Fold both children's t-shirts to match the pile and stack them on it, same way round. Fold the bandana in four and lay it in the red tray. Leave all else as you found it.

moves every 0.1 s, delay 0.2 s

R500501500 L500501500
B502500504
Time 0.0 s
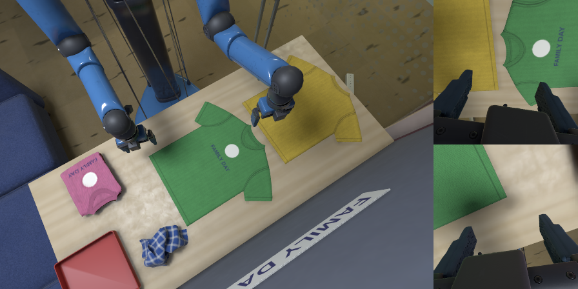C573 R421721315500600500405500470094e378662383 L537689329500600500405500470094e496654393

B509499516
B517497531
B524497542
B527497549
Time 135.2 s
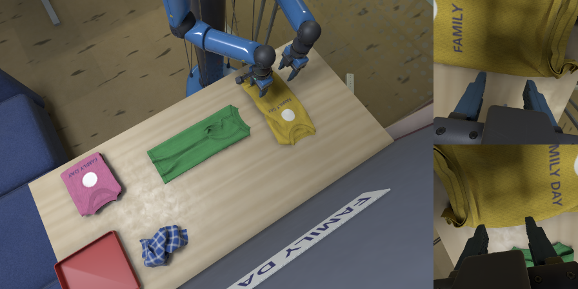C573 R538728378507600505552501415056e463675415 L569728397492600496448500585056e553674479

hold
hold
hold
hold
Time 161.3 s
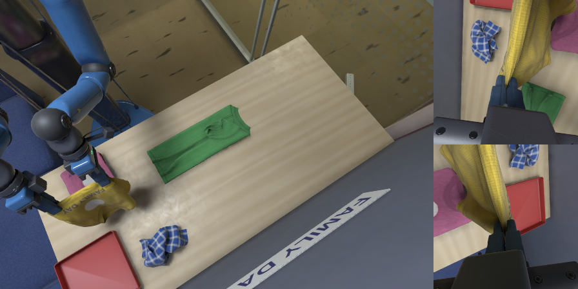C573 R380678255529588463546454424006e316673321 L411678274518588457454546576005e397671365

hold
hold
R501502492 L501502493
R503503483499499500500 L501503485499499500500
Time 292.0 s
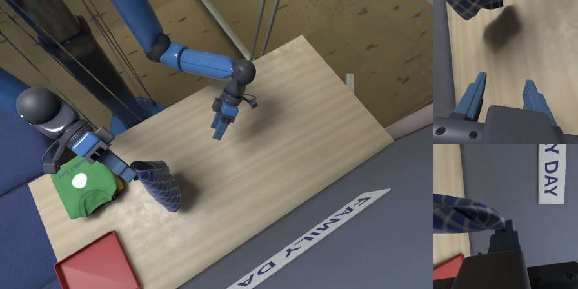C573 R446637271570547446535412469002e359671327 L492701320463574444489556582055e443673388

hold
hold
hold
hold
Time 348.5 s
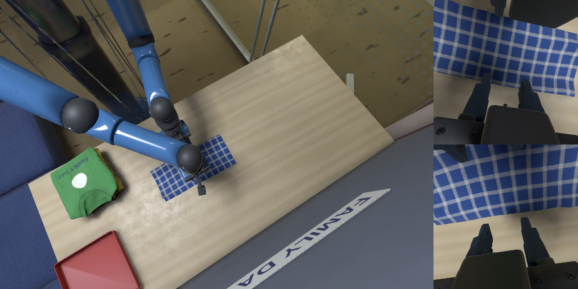C573 R475729289502600497586499551044e400653316 L462728311519593469414500448042e424682405

R500519500e500520500 L500519500e500520500
R500520500e500520500 L500519500e500520501
R500520500e500520500 L500520500e500520501
R500518500e500520501 L500518500e500520500
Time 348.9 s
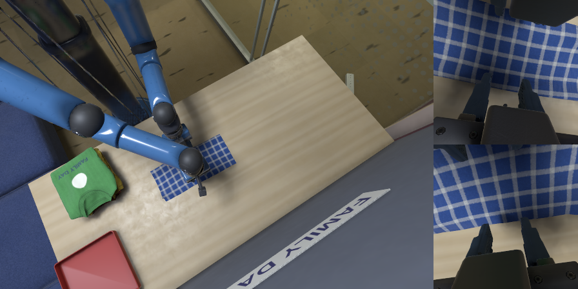C573 R475736289503600497586499551044e400661316 L462735312519593468414500448042e424691405

R500513500e499521501 L500513500e500519500
hold
hold
hold
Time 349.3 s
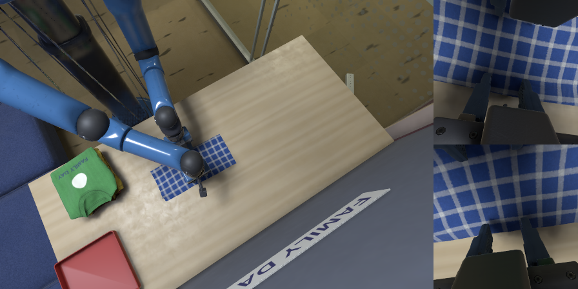C573 R475744288503600497586499551044e400670316 L462743311519593468414500448042e424700405

hold
hold
R500504500 L500504500
R500506500500499501500 L500506500500500499500
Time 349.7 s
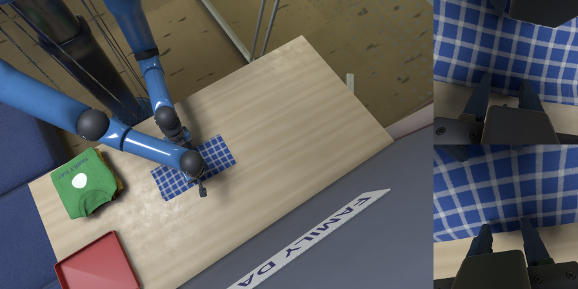C573 R475743289503600497586499551044e399671316 L462742311519593468414500448042e424700404

R500507500 L500507500
R500507500 L500507500
R500507500 L500506500
R500506500 L500505500
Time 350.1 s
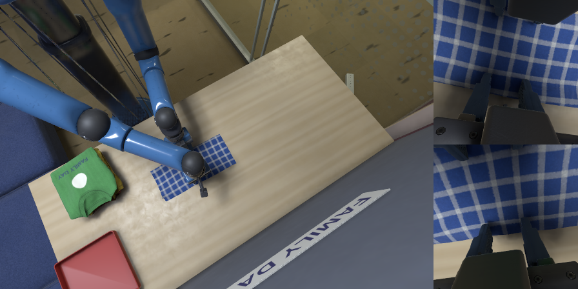C573 R476746288502600497586500552044e401670316 L462745311520593468414501448042e424700405

L500504500
hold
hold
R499501500
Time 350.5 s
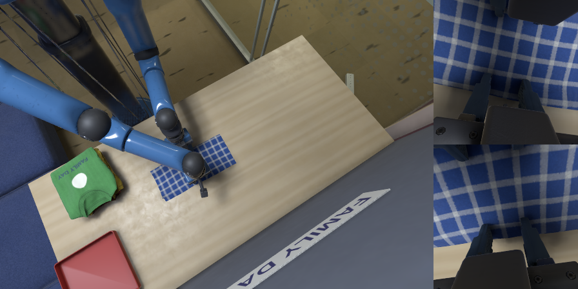C573 R476747288502600497586500552044e401669316 L462746311520593468414501448042e424700405

hold
hold
R500503500 L500501500
R500504500 L500502500
R500503500 L500503500
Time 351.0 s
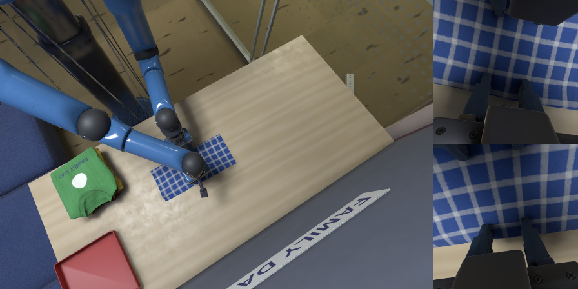C573 R475747288502600497586500552044e401669316 L462746311520593468414501448042e424700405

R500504500
L501502499
L501503499
hold
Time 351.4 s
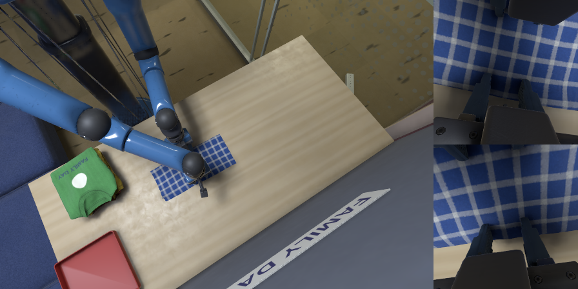C573 R475748288502600497586500552044e402668315 L462747311520593468414501448042e424700405

R500505500
hold
R500504500500500500493 L501504499500500500496
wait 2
R500505500500500500504
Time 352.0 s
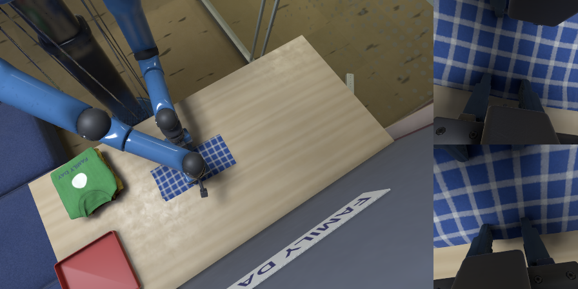C573 R475748288502600497586500552044e402668315 L462747311520593468414501448042e424700405

hold
hold
R500505500500500500497 L501503500501500500495
hold
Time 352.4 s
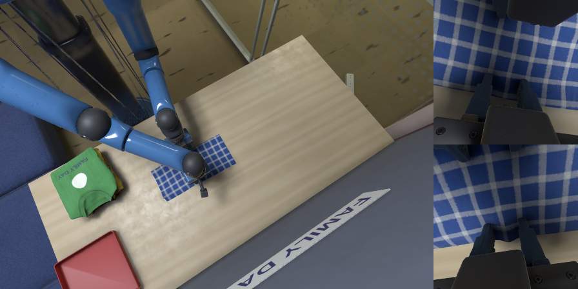C573 R476748288502600497586500552037e402668315 L462747311520593468414500448038e424700405

R499505500500500500496 L501504500
hold
hold
hold
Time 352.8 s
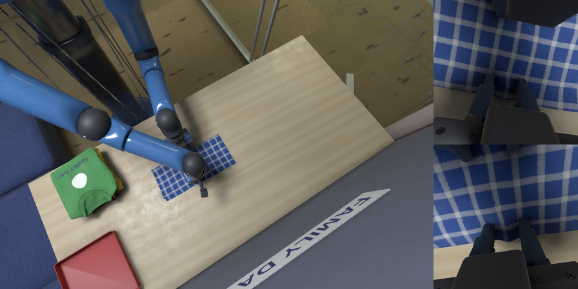C573 R476748288502600497586500552038e402668315 L462747311520593468414500448034e424700405

R500505500500500501494 L501504500500500499495
hold
L501505500501500500500
hold
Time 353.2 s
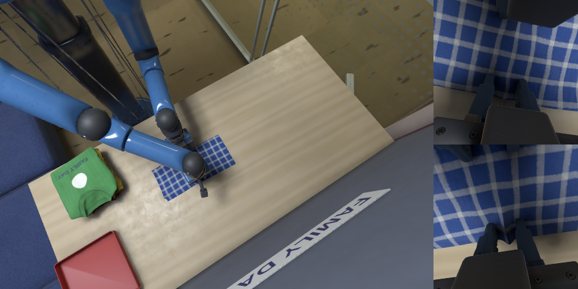C573 R476748288501600497586500552029e402667315 L462747311520592468414501448034e424700405

R499505499500500500496 L501504500501500500496
R499506499
R499506500500500500495 L501505500500500500494
hold
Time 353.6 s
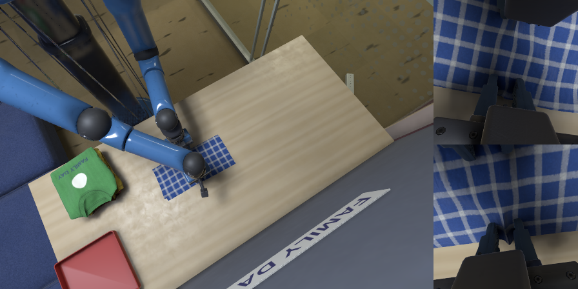C573 R476748288502600497586500552025e403667315 L462747311520593468414501449025e424700405

R499506500500500500494 L501505501501500500496
hold
R499506500500500501496 L501505501501500499495
hold
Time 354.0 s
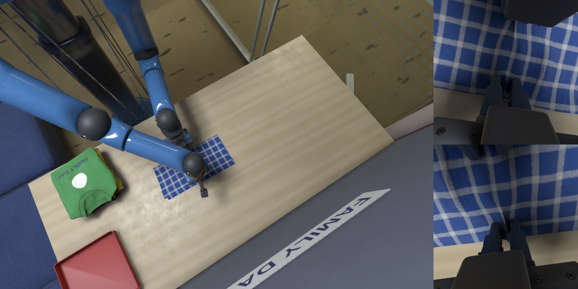C573 R476748288502600497586500552015e402667315 L462747311520592467414500449016e424700405

R500506500500500500494 L501506501501500500494
R499506500500500500494 L501506501501500501494
hold
hold
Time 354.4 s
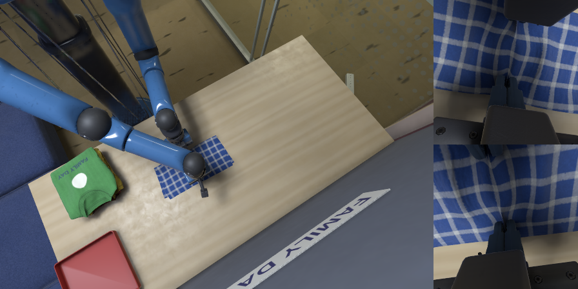C573 R476748288502600497586500552003e403667315 L462747311520592468414501449004e424700405

R499506500500500500495 L501505501
hold
hold
hold
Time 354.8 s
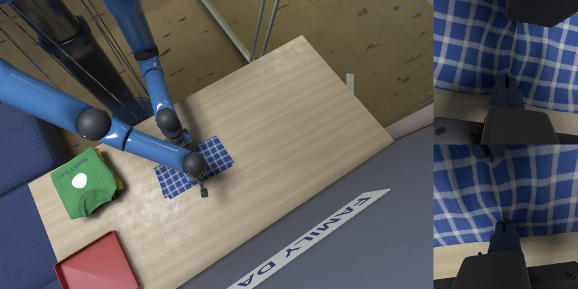C573 R476748288502600497586500552002e402667315 L462747311520593468414500449004e424700405

L501506500
hold
L501505501
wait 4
R499505500
hold
R500506500
hold
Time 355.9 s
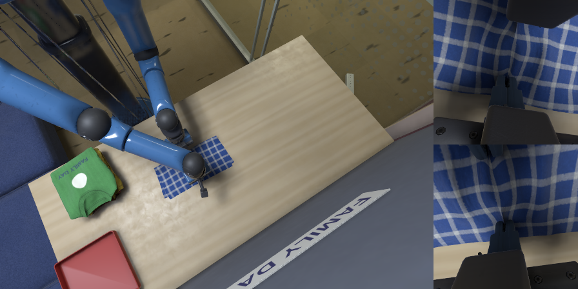C573 R476748288502600497586500552002e402668315 L462747311520593468414500449004e424700404

R499506500
hold
L501506501
hold
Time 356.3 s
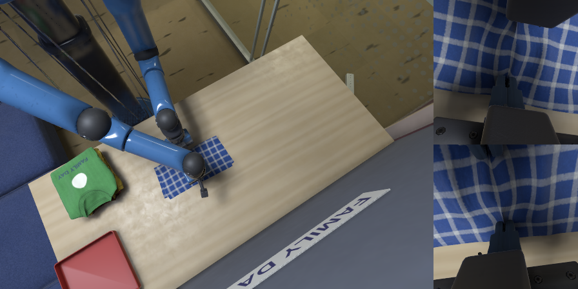C573 R476748288502600497586500552002e402667315 L462747311520593468414500449004e424700404

hold
hold
L500505501
hold
R499505500 L501506501
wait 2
R500506500
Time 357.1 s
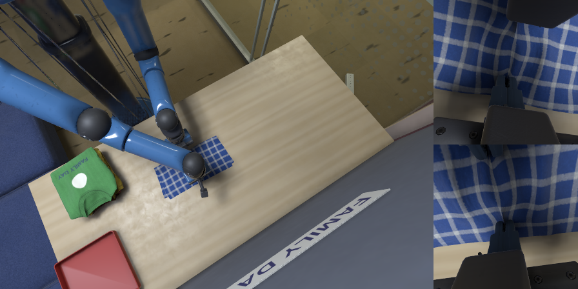C573 R476748288502600497586500552002e402668315 L462747311520592468414500449004e424700405

hold
hold
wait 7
R499505500
hold
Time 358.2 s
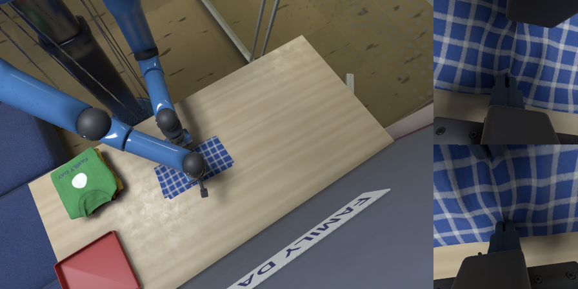C573 R476748288502600497586500552002e402667315 L462747311520592468414500449004e424700405

R499506500
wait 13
R499503500 L501502501
R499500500 L500499501
R500496500 L500495500
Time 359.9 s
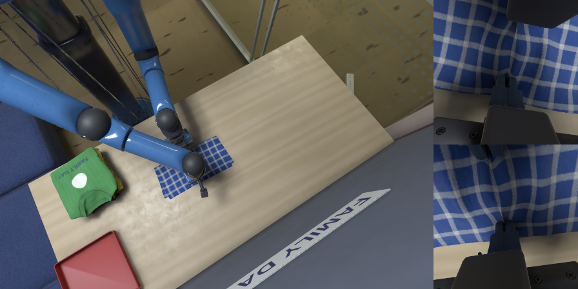C573 R476748288502600497586500552002e402668315 L462747311520592468414500449004e424700405

R500492500 L500491500
R500489500 L500489501
R499488500 L499489501500500499495
R499488500 L500488500
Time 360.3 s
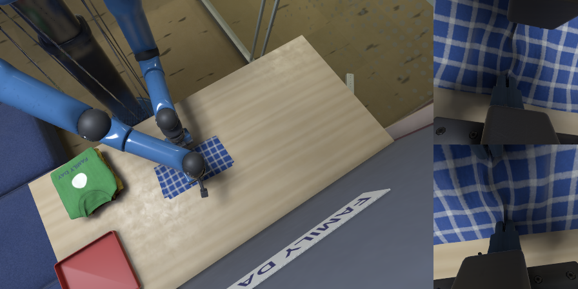C573 R476746288502600497586500552002e401669316 L463744311520593468414501449003e424700404

R500489500 L500488500
R501489499 L500488500
R500489500 L500489500
R500489500500501500500 L500489501
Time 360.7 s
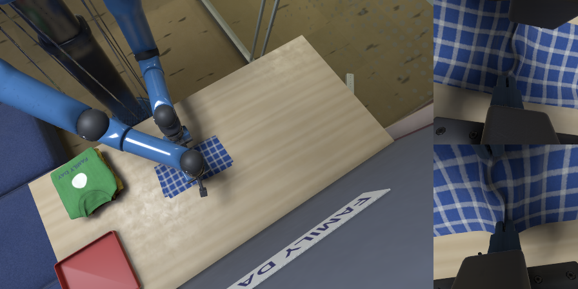C573 R475740288502600497586500552002e400671316 L462739311521593468414501449002e424700404

R500490500 L499490501501499501500
R500492500 L499492500
R500494500 L500494500
hold
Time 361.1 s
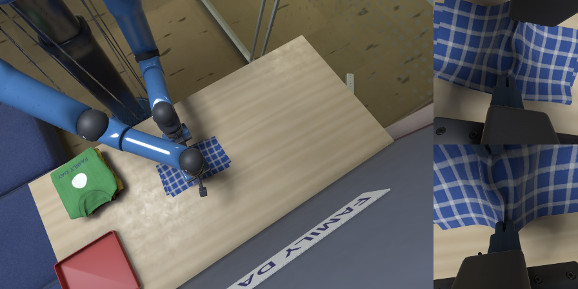C573 R475735288502600497586500551002e399671316 L462733311520593469415501448002e425700402

L500500500
hold
hold
hold
R500498499 L500498500
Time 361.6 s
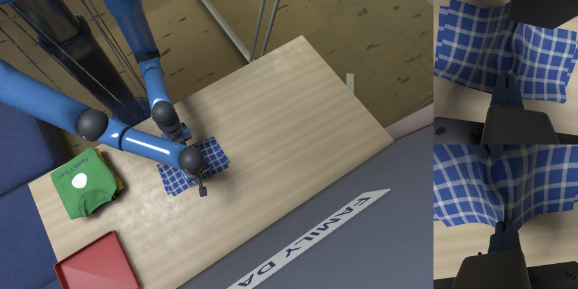C573 R476733288502600497586500551002e399671316 L462732311520593469415501448002e425701401

R500495499 L500495500
R500493500 L500493500
R500492500 L499492501
R500491500 L499490501
R500490500 L500489500
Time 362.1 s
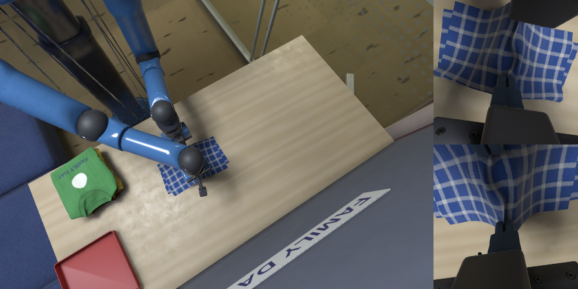C573 R476731288502600497586500551002e399671316 L463729311520593469415501448002e425701401

R500490500499500500500 L500489500500501500500
R500489500 L499489500
R500490500 L499489500
R500490500 L500489500
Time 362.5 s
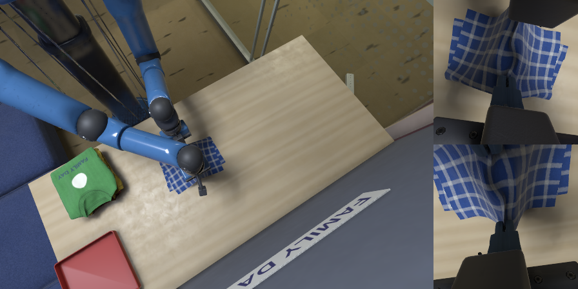C573 R476726288502600497586500551002e399671316 L462724311520593469414501448002e426701399

R500490500 L500490500
R500491500 L500491500499500500500
R500493500 L500492500
R500495500 L500494500
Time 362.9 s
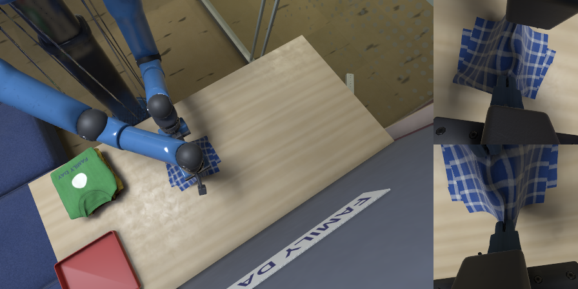C573 R476721288502600496586500551002e399671316 L462719311520593469414501449002e427701397

R500497500 L499497500
hold
hold
hold
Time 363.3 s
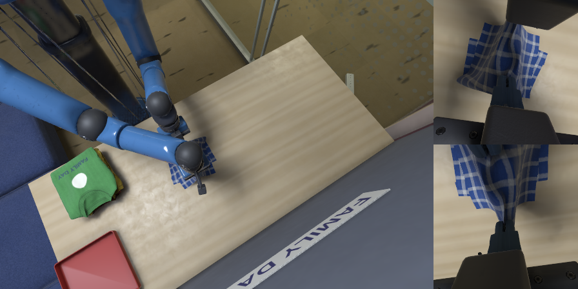C573 R476719288501600496586501551002e400671316 L462716311520593468414500449002e427701396

hold
hold
hold
hold
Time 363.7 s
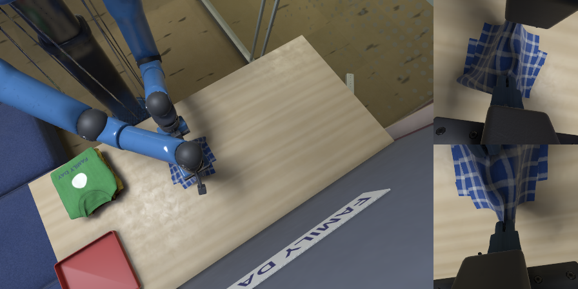C573 R476719288501600497586501551002e400671316 L462716311520593468414501449002e427701396

hold
R500503500501499500500
R500504501
R499505501502500501500
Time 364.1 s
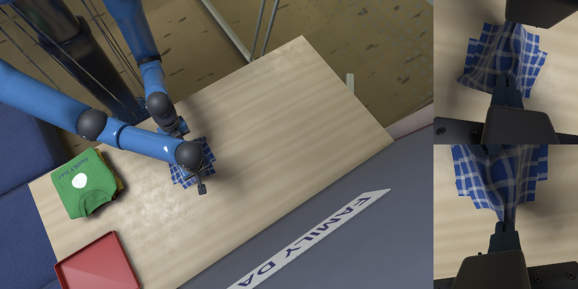C573 R476719288501600497586500551002e400671316 L462717311520593468414501449002e427701396

R499507501502500502500
R499508501502500501500
R499507501503500501500
R499507501
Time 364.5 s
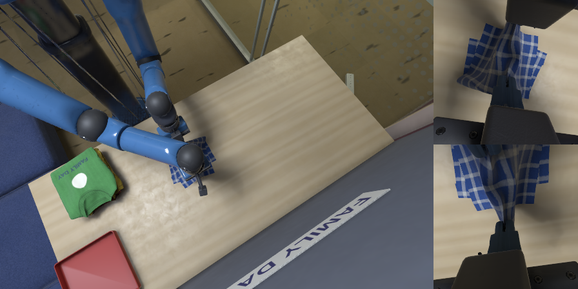C573 R475721288500600500585500552002e400670316 L462717311520593468414501449002e427701396

R500505501502500501512
hold
hold
hold
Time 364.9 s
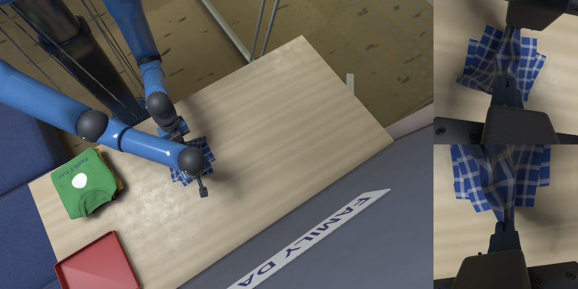C573 R475724289498600503586500552002e401669315 L462717311520593468414501449002e427701396

hold
hold
R500501500500500500514
hold
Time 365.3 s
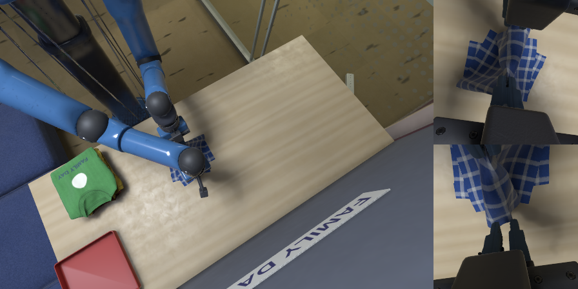C573 R475724289498600503586500552014e401668315 L462716311520593468414501449002e427701396

hold
hold
R500500501500500500512
hold
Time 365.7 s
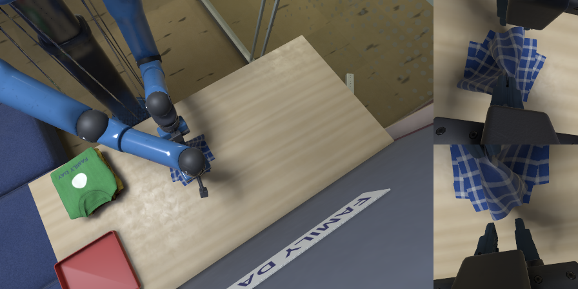C573 R475724289498600503586500552028e401668315 L462717311520593468414501449002e427701396

R500501500
hold
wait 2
R499499500 L500499500
R499493500e499494500 L500493500e500493500
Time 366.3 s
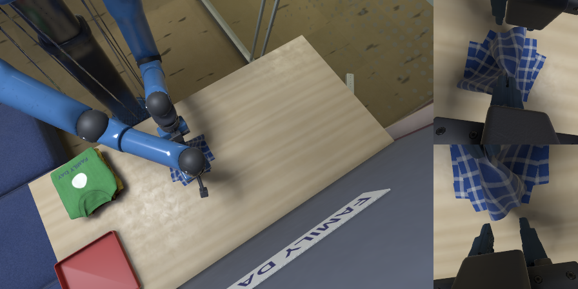C573 R475724289498600503586500552040e401668315 L462717311520593468414501449002e427701396

R500486500e500485500 L500486500e500485500
R500480500e500480500 L500480500e500480500
R500476501e500480500 L500475501e501479498
R500476501e500480500 L500475501e501480498
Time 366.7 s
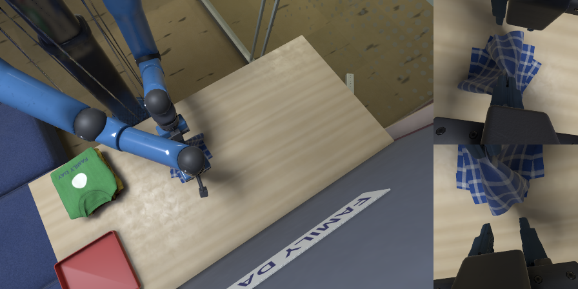C573 R475719289498600503586500552040e401665315 L462712311520593468414501449002e427698396

R500479500e500480500 L500480500e500480499
R500482500e500480500 L500482500e500480501
R500481500e500480500 L500481500e500480501
R500481500e500481500 L500481500e500480500
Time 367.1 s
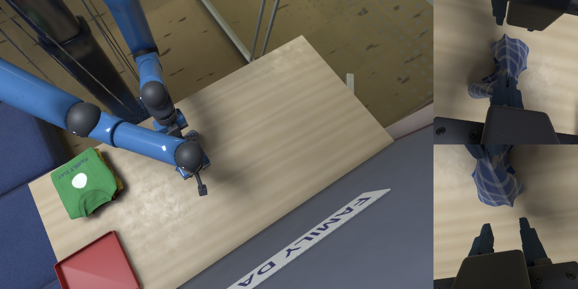C573 R475708289498600503586500552040e401656315 L462701311520593468414501449002e427689395

R500482500e500481500 L499482500e500480501
R499482500e499481500 L499482500e500480501
R500484500e499481500 L500484500e499480502
R500490500e499484500 L500490500e499483504
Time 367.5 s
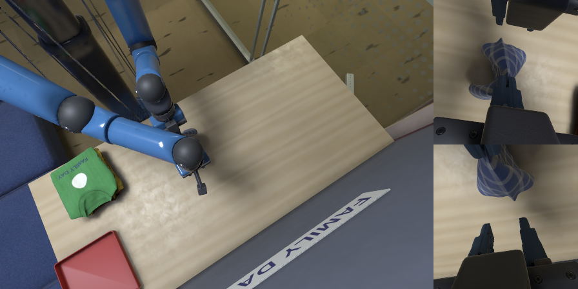C573 R475700289498600503586500552040e401647315 L462693311520593468414501449002e427680395

hold
hold
hold
hold
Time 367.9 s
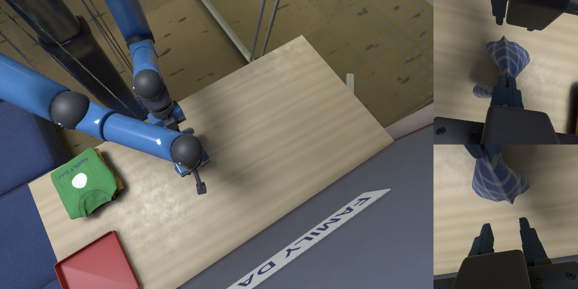C573 R475696289498600503586500552040e401641315 L462689311520593468414501449002e427673396

hold
hold
hold
hold
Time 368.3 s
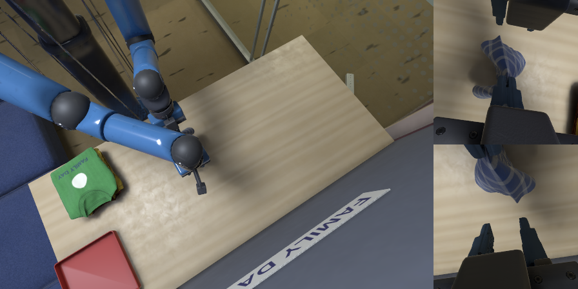C573 R475696289498600503586500552040e401641315 L462689311520593468414501449002e427673396

hold
hold
hold
hold
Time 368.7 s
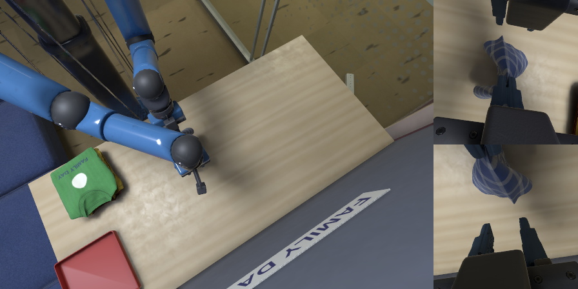C573 R475696289498600503586500552040e401641315 L462689311520593468414501449002e427673396

hold
hold
hold
hold
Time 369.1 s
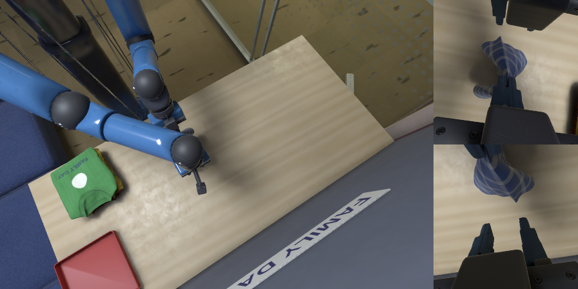C573 R475696289498600503586500552040e401641315 L462689311520593468414501449002e427673396

hold
hold
hold
hold
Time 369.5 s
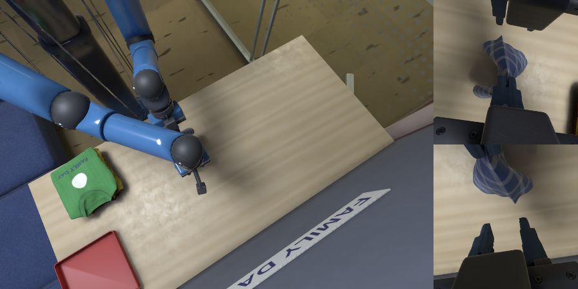C573 R475696289498600503586500552040e401641315 L462689311520593468414501449002e427673396

R498501498500501500500 L501504500
R496501496499502499500 L501508501500500501500
R495501495499503499500 L501511501500501501500
R494501494499504499500 L502511501500501501500
R493501493499504499500 L502512501500501502500
R493501493500504499500 L503514502500501503500
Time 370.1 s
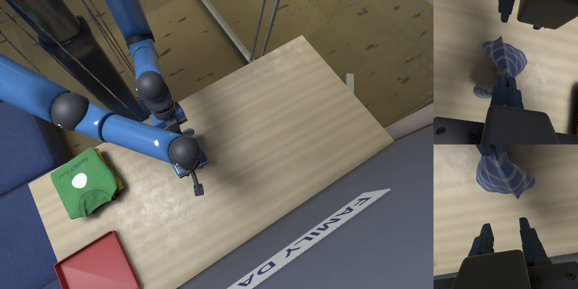C573 R474696287499600502587499549040e400643314 L463692311519593468414500449002e427673397

R493501493500504498500 L504515503
R493501493499504498500 L504515503500501502500
R492501493499504499500 L505515503500501503500
R492502493499505499500 L506516504499501503500
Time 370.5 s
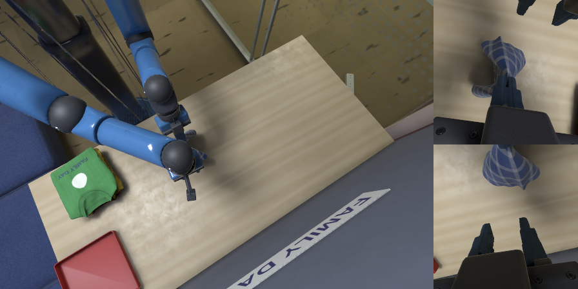C573 R471696284502600502590498544040e396646314 L464698312515593468413497450002e426673399

R492502492499505498500 L507517507499501502500
R492502492499505498500 L508517509500501502500
R492502493499506499500 L508517510500501502500
R492502494499506499500 L509518512500501502500
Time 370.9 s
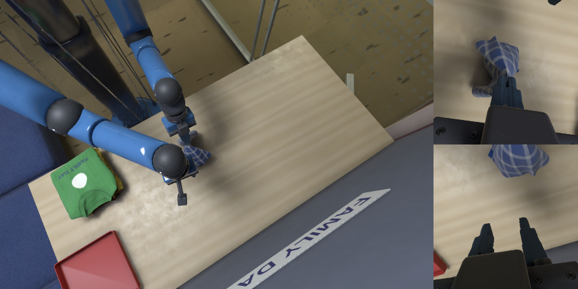C573 R468697281504600500593496537040e393649313 L467705314511594467413493452002e425673401

R492503494499506498500 L510518513500501502500
R493503494498506498500 L511518514500501503500
R494503496498506498500 L511518515500501503500
R495503497499506498500 L511518515500501502500
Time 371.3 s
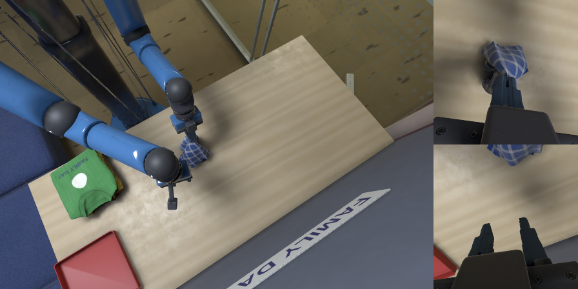C573 R464697278507600498596494529040e389652313 L471712319507594467412490453002e422673403

R496503497500507499500 L511518514500501502500
R496503497501507499500 L510518514500501502500
R496504498501508499500 L510518514500501502500
R495504499501508499500 L510517513500501502500
